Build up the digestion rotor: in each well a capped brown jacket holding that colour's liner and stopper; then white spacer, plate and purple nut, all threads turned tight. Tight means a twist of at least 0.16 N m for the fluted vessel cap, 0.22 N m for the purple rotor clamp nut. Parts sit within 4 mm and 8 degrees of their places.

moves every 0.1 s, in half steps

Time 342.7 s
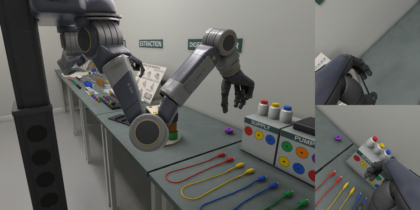C517 R561552420501600501578499563057t515510624i524583625m506583625r490540566l479539560e496556375 L467552584501600500407501464036t515479624i524428626m506427625r490460566l479461560e374533559

hold
hold
hold
hold
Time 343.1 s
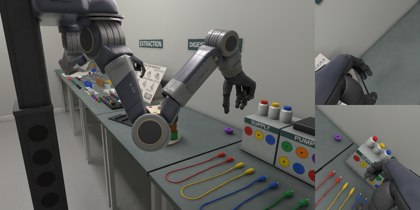C517 R563553420500600500578500563057t515510624i524583625m506583625r490540566l479539560e496556375 L468553584500600500407500464036t515479624i524428626m506427625r490460566l479461560e374533559

hold
Re500494490
Re498480466
Re495464446
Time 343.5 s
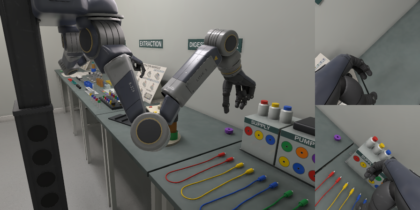C517 R563553420500600500578500563057t515510624i524583625m506583625r490540566l479539560e496554372 L468553584500600500407500464036t515479624i524428626m506427625r490460566l479461560e374533559

Re493454440
Re493448440
Re493442442
Re494436445
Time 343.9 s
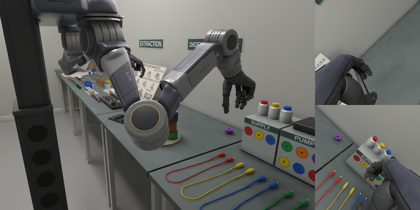C517 R562553420500600500578500563057t515510624i524583625m506583625r490540566l479539560e495543359 L468553584500600500407500464036t515479624i524428626m506427625r490460566l479461560e374533559

Re494432448
Re496426452
R498498499e495420456
Re498416463
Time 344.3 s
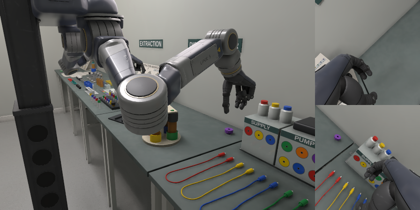C517 R563553420500600500578500563057t515510624i524583625m506583625r490540566l479539560e493527348 L468553584500600500407500464036t515479624i524428626m506427625r490460566l479461560e374533559

Re497412468
Re499434482
hold
hold
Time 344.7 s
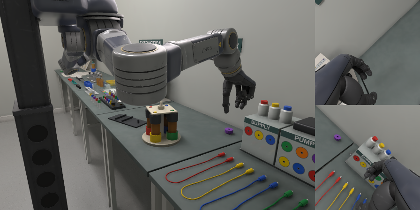C517 R563553420500600500578500563057t515510624i524583625m506583625r490540566l479539560e493513344 L468552584500600500407500464036t515479624i524428626m506427625r490460566l479461560e374533559

R498500499
hold
hold
R504492515
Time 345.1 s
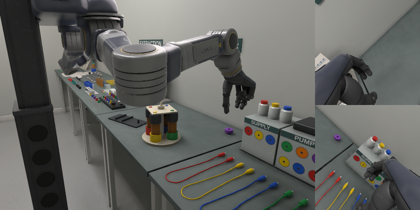C517 R563553420500600500578500563057t515510624i524583625m506583625r490540566l479539560e493514344 L468553584500600500407500464036t515479624i524428626m506427625r490460566l479461560e374533559

R511484538t500502500i500498500m500499500e543482520
R520480566t500503500e564474531
R527478583t501515499i500493500m500494499r500500499l500500499e579476548
R530482593t500504500i500497500m500496500r500500501l500501500e584480561
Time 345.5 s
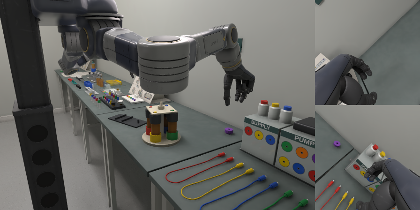C517 R567549433500600500578500563050t515515624i524580625m506581625r490540566l479539559e505509350 L468553584500600500407500464036t515479624i524428626m506427625r490460566l479461560e374533559

R530484596500502500500t501512499i500493500m500494500r500500499l500500499e581482569
R531488599t500496501i500501501m500500501r500500501l500500501e576480575
R529494597i500502500e568484579
R530498596e560490583
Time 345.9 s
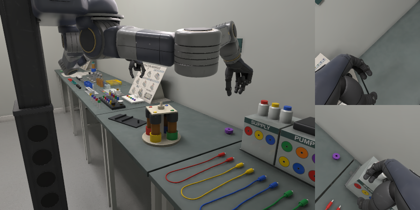C517 R574547455499600500579500562044t515518625i524577626m506578625r490540566l479539560e522505366 L468553584500600500407500464036t515479624i524428626m506427625r490460566l479461560e374533559

R530502596t500497500i500501500e552494584
R532512594
R530522593501502498500
R528534589
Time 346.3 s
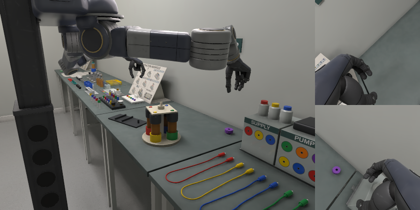C517 R581550476499600500579500561048t515515625i524579626m506578625r490540566l479539560e532505386 L468553584500600500407500464036t515479624i524428626m506427625r490460566l479461560e374533559

R526548582
R524562571e514522578
R521576561
R517584548
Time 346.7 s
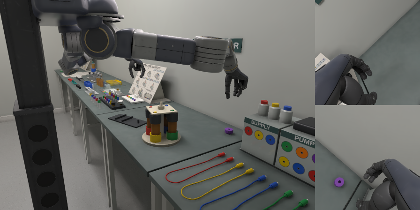C517 R586563493500600500579500561048t515515625i524579626m506578625r490540566l479539560e535510403 L468553584500600500407500464036t515479624i524428626m506427625r490460566l479461560e374533559

R512594537
R510598530e491544551
R509598527e489540554
R509598527
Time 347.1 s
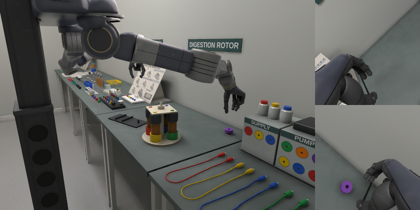C517 R589583501500600500579500561048t515515625i524579626m506578625r490540566l479539560e533519415 L468553584500600500407500464036t515479624i524428626m506427625r490460566l479461560e374533558

R508598526
R509584522
R506562515
R502536507
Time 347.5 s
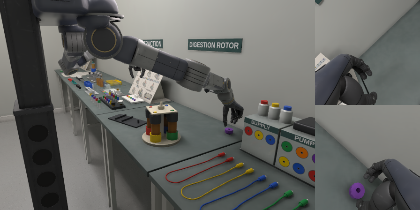C517 R591602507500600500579500561048t515515625i524579626m506578625r490540566l479539560e528528427 L468553584500600500407500464036t515479624i524428626m506427625r490460566l479461560e374533558

hold
R500500497500502500500
hold
hold
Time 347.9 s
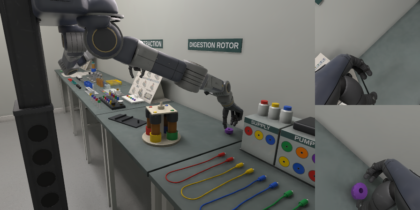C517 R591604507500600500580500561048t515515625i524579626m506578625r490540566l479539560e527529429 L468553584500600500407500464036t515479624i524428626m506427625r490460566l479461560e374533558

hold
hold
R498496496
R499496494
hold
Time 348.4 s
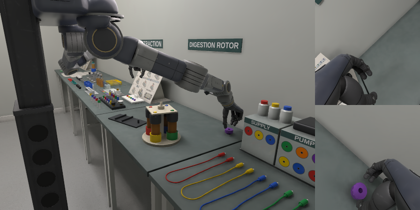C517 R591603507500600500580500561048t515515625i524579626m506578625r490540566l479539560e527529429 L468553584500600500407500464036t515479624i524428626m506427625r490460566l479461560e374533558

hold
R498512496
R497526498500500497500t500505500i500495500m500496500
R497532498t500512500i500487500m500488500
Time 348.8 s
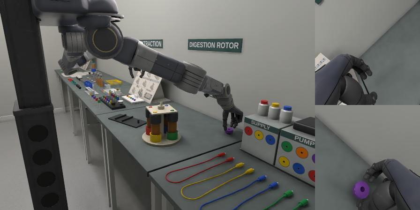C517 R591607507501600500580500561043t515518625i524576626m506576625r490540566l479539560e526530430 L468553584500600500407500464036t515479624i524428626m506427625r490460566l479461560e374533558

R497528498t500504500i500498500m500499500l500500499
R498516496t501512498i500495499m500495499r500500498l500500498
Rt501521495i499492498m500492497r500500497l501500497
Rt502525493i499487497m500487496r500500497
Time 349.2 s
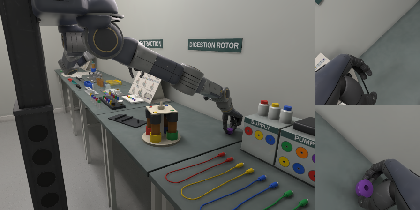C517 R591610507501600500579499561032t515524624i524572625m506572625r490540564l479539558e525532432 L468553584500600500407500464036t515479624i524428626m506427625r490460566l479461560e374533558

Rt502523493i498487497r500500497l501501497
Rt502525492i498485496m499486495r500500497
Rr500500497l500500498
R497494498500498500500r500500497l500500498
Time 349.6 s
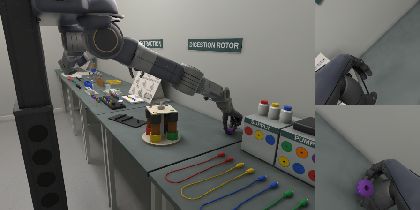C517 R591610507501600500579500561031t515525624i524571625m506571625r490540561l479540555e525532432 L468553584500600500407500464036t515479624i524428626m506427625r490460566l479461560e374533558

R485474496502494501500t502521494i498488497m500489497l500500498
R474448495502488501500r500501497l500501498e525478447
R459424491500482500500l500501498e531468433
R450408490500478500500t503524493i498486497m500487496e526464429
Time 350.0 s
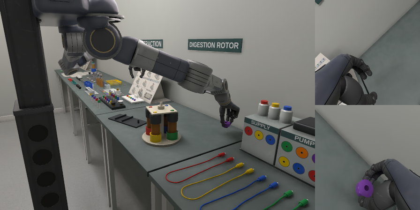C517 R585598506501600500573499569032t515524624i524571625m506571625r491541558l479541552e529528422 L468553584500600500407500464036t515479624i524428626m506427625r490460566l479461560e374533559

R447400490500476500500t503525492r499501499l500501499e520464437
R447402490499476502500r499501499l500501499e514462448
R446402492499474502500e513460457
R446400492500474500500e511460463
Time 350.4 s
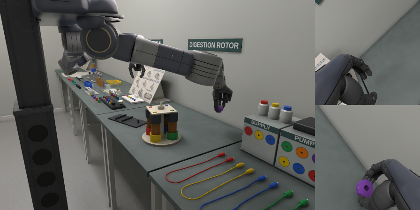C517 R574577504501600500559500581031t515525624i524571626m505571625r490542557l478542551e533520409 L468553584500600500407500464036t515479624i524428626m506427625r490460566l479461560e374533559

R447400490500476500500r500502499e508460466
R449400491500476500500e507460475
R446402492500474503500e506458479
R443406492500472503500
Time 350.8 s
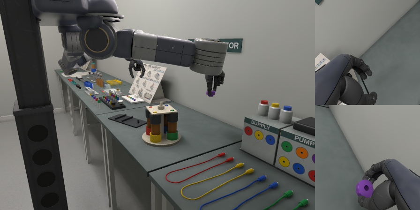C517 R562556502501600500543500590031t515525624i524571626m505571625r490543556l478542551e535511402 L468553584500600500407500464036t515479624i524428626m506427625r490460566l479461560e374533559

R434424490500470500500
R424446488500466500500
R420474487499462502500
R421496488499462502500e496508485
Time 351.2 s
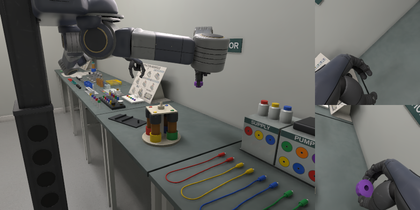C517 R546547500501600500518500598031t515525624i524571626m505571625r490543556l478542551e535508398 L468553584500600500407500464036t515479624i524428626m506427625r490460566l479461560e374533559

R421508488502462501500e495514486
R420512487502464501500t502522493m501488496e496516489
R420514487500464500500t501517495i499489497m501491497
R420514487500462500500
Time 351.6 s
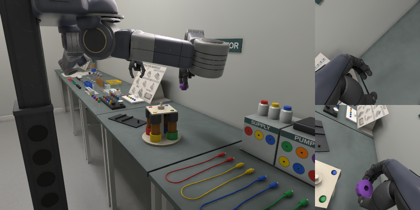C517 R531550498501600501494499600032t515524624i524571625m506571625r490543556l478542551e534511395 L468553584500600500407500464036t515479624i524428626m506427625r490460566l479461560e374533559

R421514488500462500500i499490498
R421514488499464502500i498491498e498516506
R421518485499464502500t502519496e498514506
R422524486500464500500e498518506
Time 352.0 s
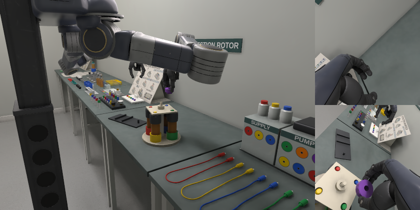C517 R512554495501600501463500593032t515523624i524570625m507571625r490543556l478542551e533515395 L468553584500600500407500464036t515479624i524428626m506427625r490460566l479461560e374533559

R440530490500472500500
R459534491500482500500
R479522494
R494508498502498501500
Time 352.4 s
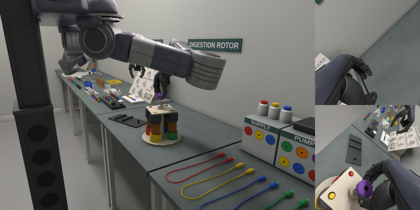C517 R504560494501600501453500588032t515523625i524570625m507571625r490543556l478542551e532519396 L468553584500600500407500464036t515479624i524428626m506427625r490460566l479461560e374533559

hold
R500498497
R500500497500500500500
R500508497
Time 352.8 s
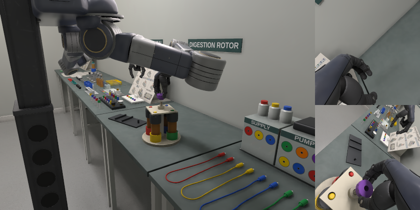C517 R504560494501600501452499588032t515523625i524570625m507571625r490543556l478542551e532520396 L468553584500600500407500464036t515479624i524428626m506427625r490460566l479461560e374533559

R498516499
R500520500t503519495
R500522497
R498522496
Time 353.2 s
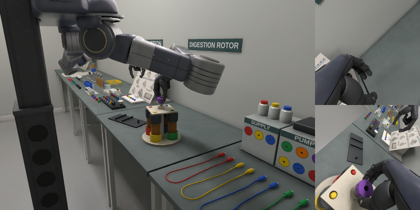C517 R504565494501600501452499588032t516523625i524571625m507571625r490543556l478542551e531522396 L468553584500600500407500464036t515479624i524428626m506427625r490460566l479461560e374533559

R500518497
R498510499
Rt502520495i499490498
Rt502523494i499488497m499490497
Rt503525493i498487497m499488497
hold
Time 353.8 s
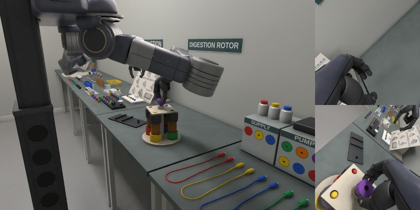C517 R504566494501600501452499588032t516524624i524570625m506570625r490543556l478542551e531524396 L468553584500600500407500464036t515479624i524428626m506427625r490460566l479461560e374533559

R498504499497500500500t502523493i498488497m500490497
R498504499496506502500t502521494i499489497m500491497e503492502
R498506499499536502500t502520495i499490498m500492497e497500490
R500506497500566500500t502520495i498491498e492514481
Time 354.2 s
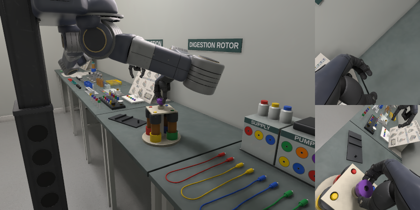C517 R504566494500600500462500593032t515523624i524570625m506570625r490543556l478542551e531523395 L468553584500600500407500464036t515479624i524428626m506427625r490460566l479461560e374533559

R498504496500582500500t502520495
R500506497499588502500
R498506499500592500500t503522494i499489497m500491497
R500504497498596499500t503523494
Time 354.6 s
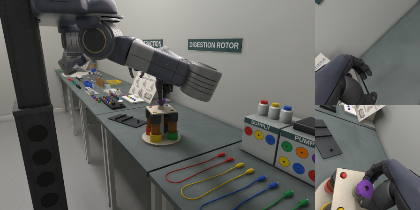C517 R504566494500600500525500597032t515523624i524570625m506570625r490543556l478542551e529528397 L468553584500600500407500464036t515479624i524428626m506427625r490460566l479461560e374533559

R500504497500600500500m500490497
R500504500500604500500t504524493
R500504500500598500500e481528608
R500504497500582497500
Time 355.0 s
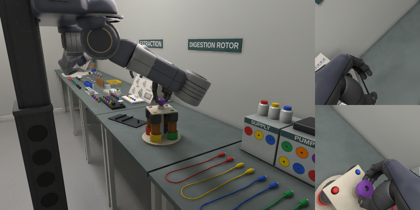C517 R504567494499600500578501562031t514523624i524570625m506570624r490543556l478542551e526536417 L468553584500600500407500464036t515479624i524428626m506427625r490460566l479461560e374533559

R500504497500568497500e482508577
R498504499500564500500e512446574
R498504499499568502500i498489497e531378581
R501504498498576499500t504524493i498488497m500489497e520360586
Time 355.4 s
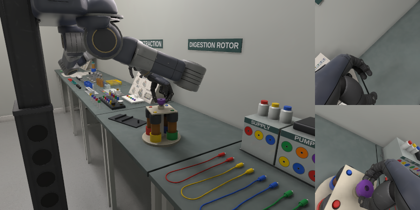C517 R504567494499600501600501509031t514524624i524570625m506570625r490543556l478542551e528525433 L468553584500600500407500464036t515479624i524428626m506427625r490460566l479461560e374533559

R501502498498584499500e498384579
R501502498500594500500t504525493e482410570
R502500497500582500500t502514497i499493499m500494499e481432551
R501498496500544500500t501501500i500499500m500499500e489460524
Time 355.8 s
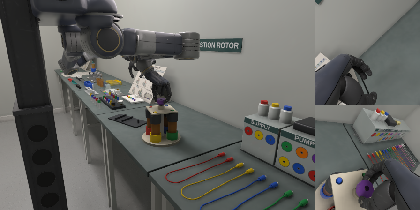C517 R504567494500600500586500449032t514523624i524570625m505571625r490543556l478542551e526504448 L468553584500600500407500464036t515479624i524428626m506427625r490460566l479461560e374533559

R501496496t500499500i500501500m500501500 Le502500501
Rt501498500i500503500m500502500e499486504
R500496497500480500500t501497500i500504500m500504500e502462501
R500496500500436500500t501496500i500504500m500504500r500499502l500499501e508440483
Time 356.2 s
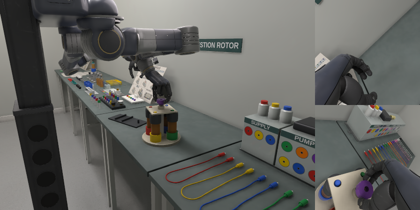C517 R504566494500600500586500449038t514520624i524573625m505573625r490543556l478542551e525499449 L468553584500600500407500464036t515479624i524428626m506427625r490460566l479461560e374533559

R500500497500404500500i500503500r500497503l501498503
R499500494500392500500m501502500r500497505l501497504e526456439
R500496497502390501500r500499506l501499505e525452424
R498498496502390501500i500501500
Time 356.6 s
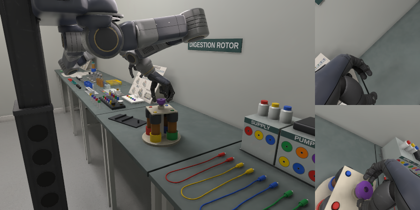C517 R504566494500600500597500524044t515517624i524576625m506576625r490540561l479539555e530488437 L468553584500600500407500464036t515479624i524428626m506427625r490460566l479461560e374533559

R498500496500390500500r500499503l500499502e521464393
R498498499500390500500r500500502l500500502e512458391
R498498499502398501500r500500502l500500502
R500498497502416501500e494460428
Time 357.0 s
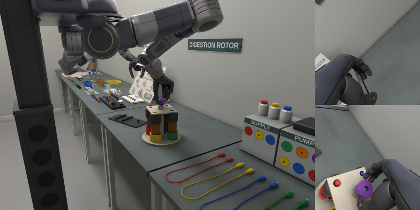C517 R504566494500600499550501587045t515516624i524577625m506576625r490540565l478539558e533480414 L468553584500600500407500464036t515479624i524428626m506427625r490460566l479461560e374533559

R500500497502428501500r500500501
R502498501502440501500e488468476
R503496502503466500500
hold
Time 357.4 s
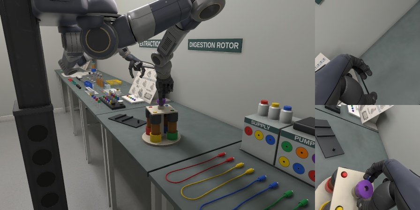C517 R504566494500600499510500600045t515516624i524577625m506576625r490540566l478539559e531473408 L468553584500600500407500464036t515479624i524428626m506427625r490460566l479461560e374533559

R500498497502498501500
hold
R500500497
hold
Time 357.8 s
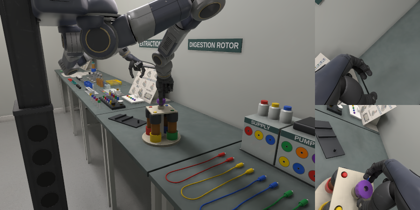C517 R504566494500600500509500600045t515516624i524577625m506576625r490540566l478539559e531473408 L468553584500600500407500464036t515479624i524428626m506427625r490460566l479461560e374533559

hold
hold
R500500497
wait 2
R498500499e504510498
Re511536486
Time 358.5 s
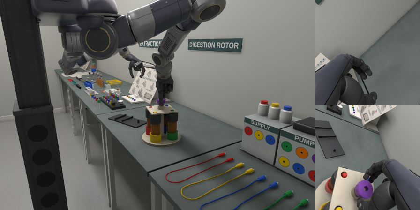C517 R504566494500600500509500600045t515516624i524577625m506576625r490540566l478539559e531474408 L468553584500600500407500464036t515479624i524428626m506427625r490460566l479461560e374533559

Re516560472
Re517574465
Re512582471
Re508582473
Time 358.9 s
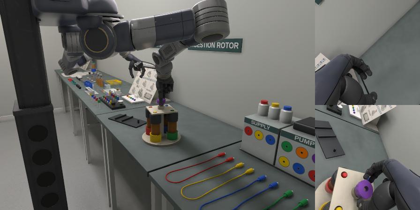C517 R504566494499600500509500600045t515516624i524577625m506576625r490540566l478539559e535488401 L468553584500600500407500464036t515479624i524428626m506427625r490460566l479461560e374533559

Re504586475
Re497592478
Re491590486
Re486590489
